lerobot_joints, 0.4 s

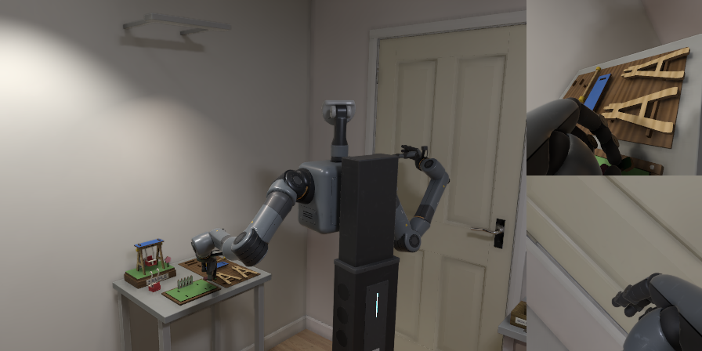R joints -17 12 91 127 -82 65 -139, 243 -532 513, 94 35 3, 34 -92 20, 96, tips 17 -13 122, 29 106 123, 6 107 125, -18 107 121. L joints -37 52 8 124 67 -46 -27, 365 390 41, 2 -2 -100, -87 50 -3, 0, tips 17 -36 107, 24 -52 109, 6 -44 66, -13 -41 59. Torso joints 668. Base. Camera -1169 1048 776, 85 -50 -18, -51 -86 0
{"right_j1.pos": -16.9, "right_j2.pos": 12.0, "right_j3.pos": 90.7, "right_j4.pos": 127.4, "right_j5.pos": -81.7, "right_j6.pos": 64.7, "right_j7.pos": -139.2, "right_grip.pos": 100, "right_thumb_x.pos": 16.8, "right_thumb_y.pos": -12.7, "right_thumb_z.pos": 121.9, "right_index_x.pos": 29.1, "right_index_y.pos": 105.9, "right_index_z.pos": 123.5, "right_middle_x.pos": 5.6, "right_middle_y.pos": 107.0, "right_middle_z.pos": 124.6, "right_ring_x.pos": -18.0, "right_ring_y.pos": 106.8, "right_ring_z.pos": 121.1, "left_j1.pos": -37.3, "left_j2.pos": 52.0, "left_j3.pos": 8.2, "left_j4.pos": 123.7, "left_j5.pos": 66.8, "left_j6.pos": -46.2, "left_j7.pos": -27.1, "left_grip.pos": 0, "left_thumb_x.pos": 17.4, "left_thumb_y.pos": -36.1, "left_thumb_z.pos": 107.3, "left_index_x.pos": 24.4, "left_index_y.pos": -52.0, "left_index_z.pos": 108.8, "left_middle_x.pos": 5.6, "left_middle_y.pos": -43.9, "left_middle_z.pos": 65.8, "left_ring_x.pos": -13.4, "left_ring_y.pos": -41.3, "left_ring_z.pos": 58.6, "t1.pos": 667.7, "forward.pos": 0.0, "left.pos": 0.0, "turn_left.pos": 0.0}

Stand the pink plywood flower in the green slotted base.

{"right_j1.pos": -16.8, "right_j2.pos": 11.6, "right_j3.pos": 90.6, "right_j4.pos": 127.5, "right_j5.pos": -81.7, "right_j6.pos": 64.7, "right_j7.pos": -139.6, "right_grip.pos": 100, "right_thumb_x.pos": 16.8, "right_thumb_y.pos": -12.7, "right_thumb_z.pos": 121.9, "right_index_x.pos": 29.1, "right_index_y.pos": 105.9, "right_index_z.pos": 123.5, "right_middle_x.pos": 5.6, "right_middle_y.pos": 107.0, "right_middle_z.pos": 124.6, "right_ring_x.pos": -18.0, "right_ring_y.pos": 106.8, "right_ring_z.pos": 121.1, "left_j1.pos": -37.5, "left_j2.pos": 52.2, "left_j3.pos": 8.7, "left_j4.pos": 124.0, "left_j5.pos": 67.1, "left_j6.pos": -46.5, "left_j7.pos": -26.9, "left_grip.pos": 0, "left_thumb_x.pos": 18.3, "left_thumb_y.pos": -39.5, "left_thumb_z.pos": 106.0, "left_index_x.pos": 24.4, "left_index_y.pos": -48.3, "left_index_z.pos": 106.7, "left_middle_x.pos": 5.6, "left_middle_y.pos": -44.7, "left_middle_z.pos": 65.4, "left_ring_x.pos": -13.2, "left_ring_y.pos": -41.1, "left_ring_z.pos": 58.6, "t1.pos": 667.4, "forward.pos": 0.0, "left.pos": 0.0, "turn_left.pos": 0.0}
